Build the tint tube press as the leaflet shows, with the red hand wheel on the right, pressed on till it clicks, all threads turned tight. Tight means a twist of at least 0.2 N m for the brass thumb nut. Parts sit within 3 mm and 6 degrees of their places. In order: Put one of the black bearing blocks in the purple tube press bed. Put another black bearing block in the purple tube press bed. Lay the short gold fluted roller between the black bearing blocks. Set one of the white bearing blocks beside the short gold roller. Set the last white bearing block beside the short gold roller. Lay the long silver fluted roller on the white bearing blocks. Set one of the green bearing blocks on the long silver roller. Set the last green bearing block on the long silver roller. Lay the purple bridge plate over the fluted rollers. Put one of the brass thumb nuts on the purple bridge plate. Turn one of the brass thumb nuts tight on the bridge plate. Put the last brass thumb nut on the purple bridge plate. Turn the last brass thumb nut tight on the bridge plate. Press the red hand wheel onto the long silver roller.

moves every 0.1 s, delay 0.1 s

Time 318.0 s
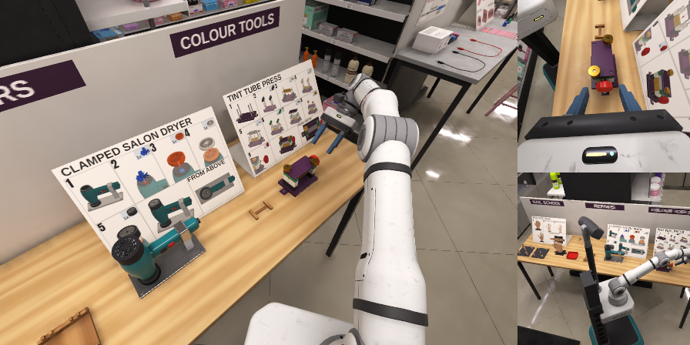C548 R553636408447571454434500575056e565578346

R500487500
hold
hold
hold
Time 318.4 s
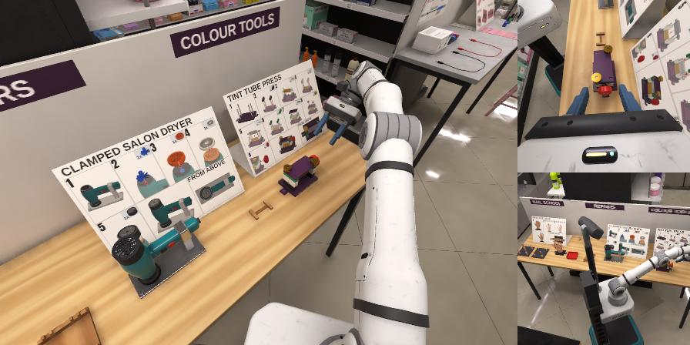C548 R553628408447571454434500575056e565576345

hold
hold
hold
hold
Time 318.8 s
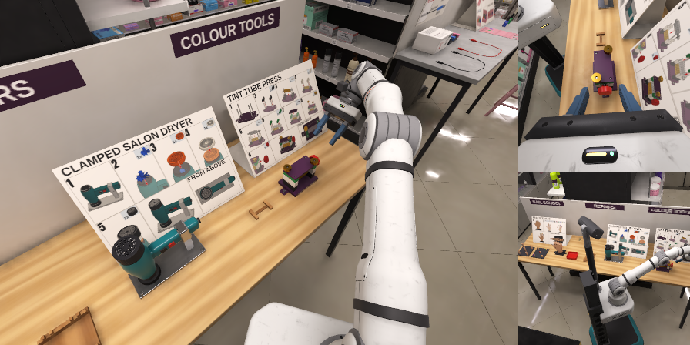C548 R553628408447571454434500575056e565576345

hold
hold
hold
